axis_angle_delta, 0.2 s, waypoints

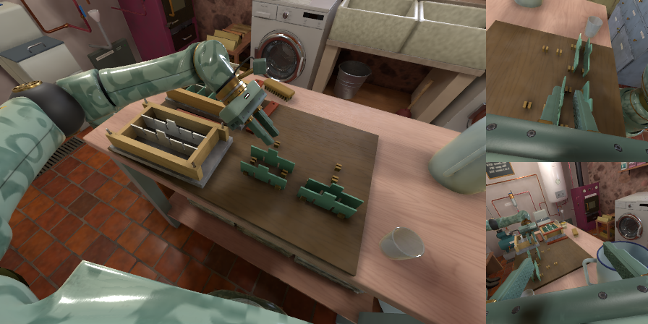R 422 -484 275, 58 80 -13, 81 -59 0, 110. L 487 25 122, -22 -74 -64, -96 28 0, 20. Base. Camera 155 16 461, 58 13 -81, 22 -97 0

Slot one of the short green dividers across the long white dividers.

right position: 0.0 0.0 0.0
left position: 0.1 -0.8 -1.5; rotation: -0.17 -0.52 0.84 0.4
base: 0.0 0.0 0.0
